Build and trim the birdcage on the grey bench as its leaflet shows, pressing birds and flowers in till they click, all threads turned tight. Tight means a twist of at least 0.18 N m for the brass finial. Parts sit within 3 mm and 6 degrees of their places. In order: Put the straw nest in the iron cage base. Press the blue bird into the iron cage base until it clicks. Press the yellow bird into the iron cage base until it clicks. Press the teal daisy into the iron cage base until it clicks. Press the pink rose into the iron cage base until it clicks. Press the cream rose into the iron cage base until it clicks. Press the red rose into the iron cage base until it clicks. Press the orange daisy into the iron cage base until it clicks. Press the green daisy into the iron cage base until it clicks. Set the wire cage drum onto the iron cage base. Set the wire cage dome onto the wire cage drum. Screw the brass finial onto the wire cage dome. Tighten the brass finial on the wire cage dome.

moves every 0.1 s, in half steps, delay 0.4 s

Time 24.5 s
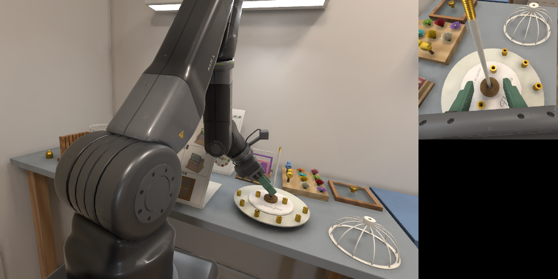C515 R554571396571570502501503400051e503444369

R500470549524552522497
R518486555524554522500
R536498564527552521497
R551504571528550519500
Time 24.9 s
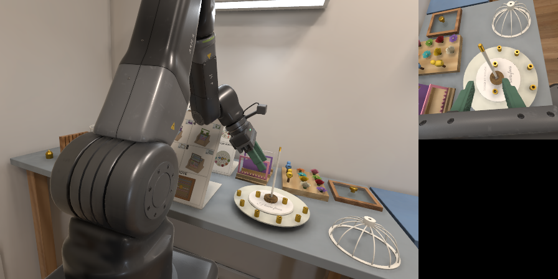C515 R547554399564577495473516405048e488434357

R561510572524548519500
R566514573522544518500
R566516573525544517500
R565516570525546517500
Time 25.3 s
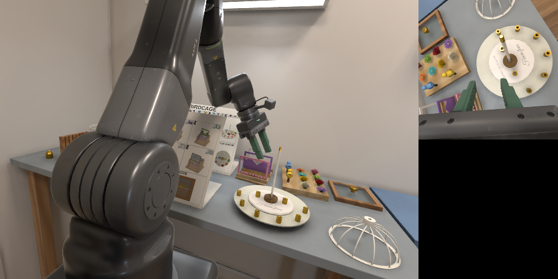C515 R552551414545589490432526431042e490436361

R567518571523544516497
R567520574523542516500
R567520574521540515500
R568522572521538515500
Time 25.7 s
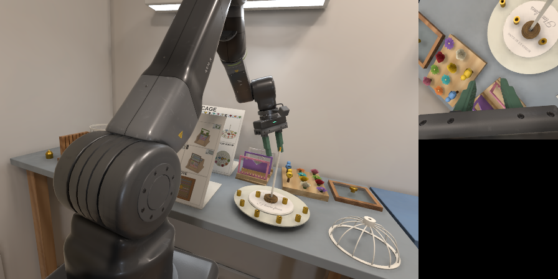C515 R567554431528596494410524464042e501446373

R563530569523542516500
R555534564523544516500
R535530542520536513500
R515524521515524509500
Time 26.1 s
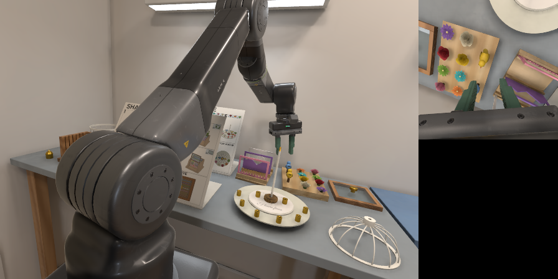C515 R580558445517599501402517495039e515459383

R503510507510514504500
hold
hold
hold
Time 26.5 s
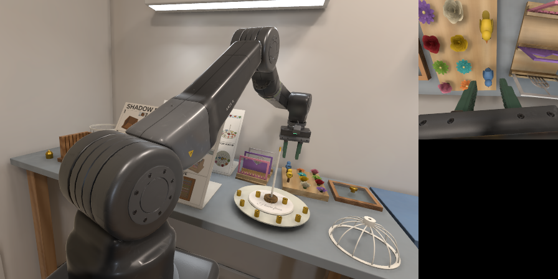C515 R593566459506599514404502529039e526475389

hold
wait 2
R497498498
hold
hold
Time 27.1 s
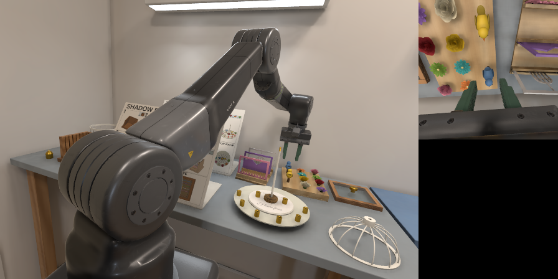C515 R593567459506598517405500532039e527476389

R498510499
R497524501499498502500
R499536502
R499542502
R499536502
R497526501
R498510499
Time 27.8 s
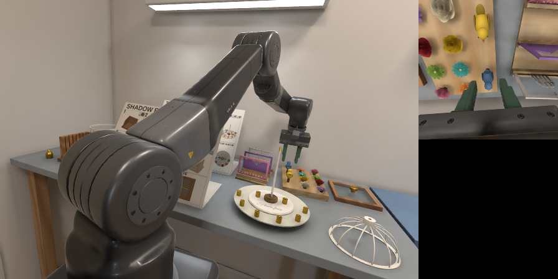C515 R593571459505599516405500531039e527477390

hold
R498498499
R498498499500500500461
hold
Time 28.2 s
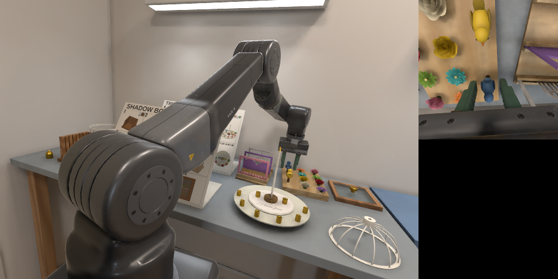C515 R593579460505599516405500531039e529481392

hold
hold
hold
hold
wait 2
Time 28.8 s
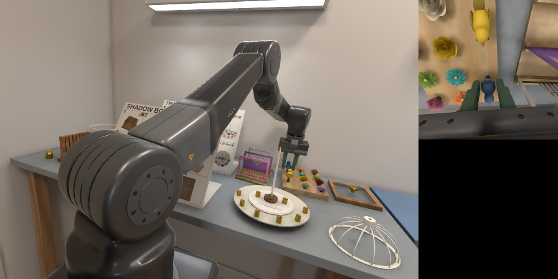C515 R593579460505599516405500531029e529482392

R498478499
R497458498501502498500
R489444491501512498500
R475438483500524500500
R455434466498534499500
R434434450498538499500
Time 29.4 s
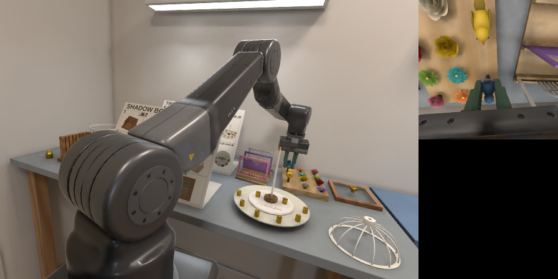C515 R593576460505599516405500532020e529481392

R425436443500538500500
R423440439499540502500
R427448432499546502500
R427454427499552502500
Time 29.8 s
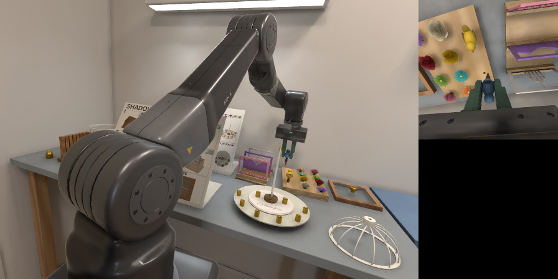C515 R588564456508598515412500547020e523469387

R431462418499558502500
R435472411498562499500
R443484402498562499500
R448496398500562500500
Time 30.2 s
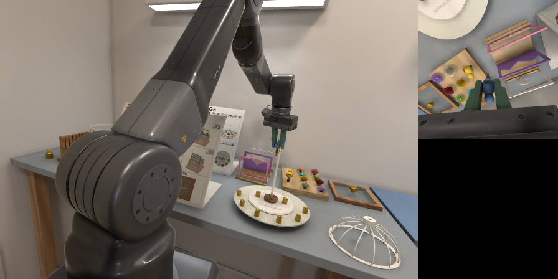C515 R570550441513598512435500576020e509450375

R454516399499564502500
R460536405499564502500
R469564425500560500500
R477582446500552500500
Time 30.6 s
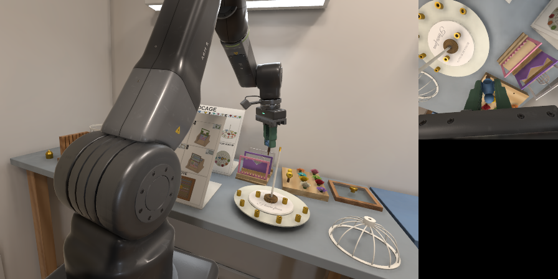C515 R556545421517598504476500597020e498438361

R485574470500536500500
R494554487500522500500
R499528495500510500500
hold
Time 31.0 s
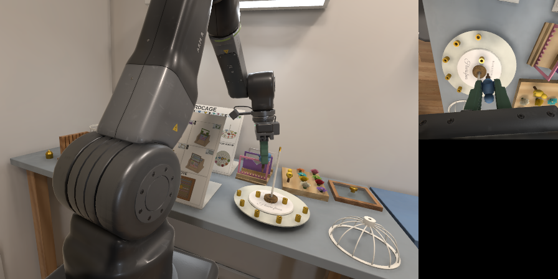C515 R548556402517598496522500598020e494434354

R498498499
hold
R498500499
R500506500
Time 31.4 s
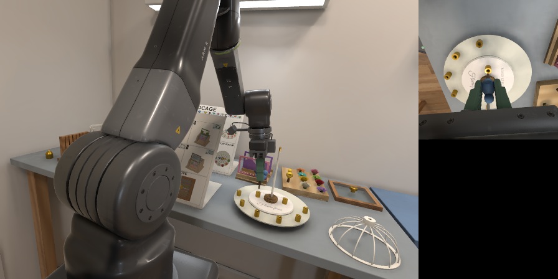C515 R547566400516598493536500593020e497437361

R500512500
R500518500500502500500
R498520499
R499520497
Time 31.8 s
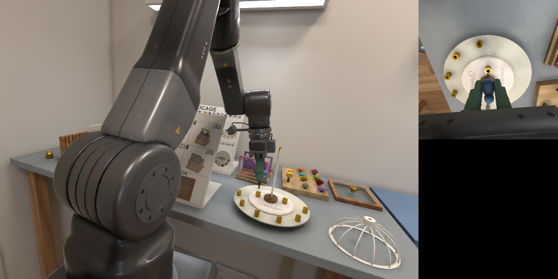C515 R547566400516598494536500593020e497437361

R499520497
R499518497
R498514499
R498514499
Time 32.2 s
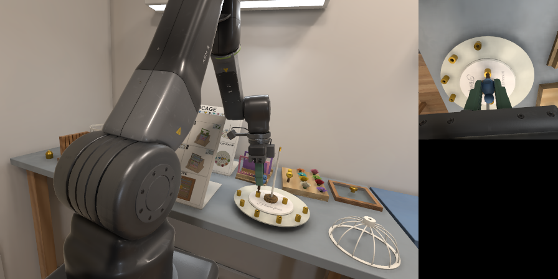C515 R547571400516598493537500593020e499439363

hold
hold
R498504499
R498496499
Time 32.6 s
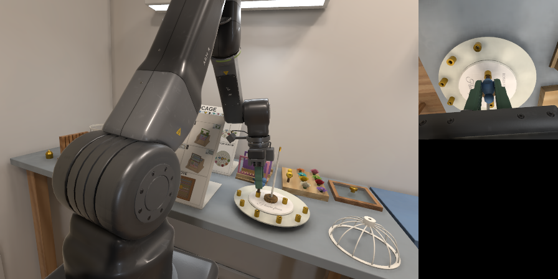C515 R547573400516598493537500593020e500440365

R498494499
hold
hold
R498496499
R498500499500500500513
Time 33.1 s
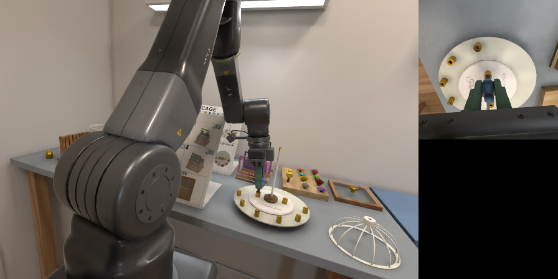C515 R547573400516598493537500593020e500440365

hold
hold
hold
hold
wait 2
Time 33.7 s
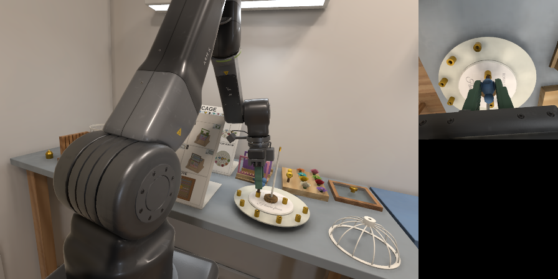C515 R547573400516598493537500593033e500440365

hold
R499500497
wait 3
R496478500
R493454503500496500500
R493428507497478505500
R495414516494458513500
R508424526491446518500
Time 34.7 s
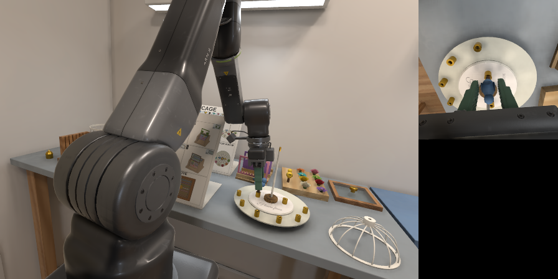C515 R547573400516598493537500593033e500440365

R524446533490442520507
R538472542490440520500
R546490544491438518500
R548502544491438518500
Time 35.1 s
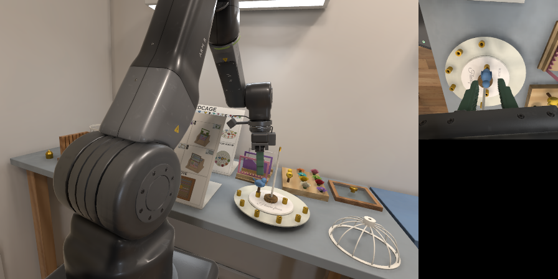C515 R546559402513599494521504598033e495435357

R548508541490440520500
R551516543490440520500
R556522546491438518500
R562530552491440518500
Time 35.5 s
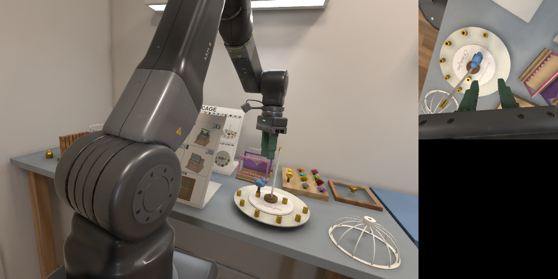C515 R553551411502599490474510596033e501439362

R567538555492442516500
R568544558493448515500
R564544556494458513500
R553536544496470510500
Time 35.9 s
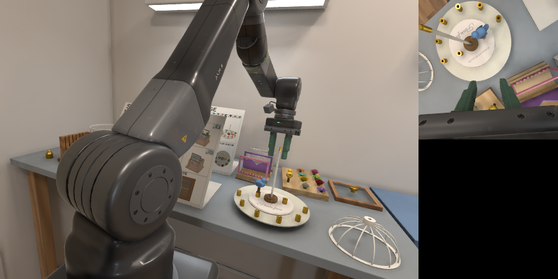C515 R565555421493598481432509573040e513451374

R537526527497480505500
R516510512500490500500
R502502504
hold
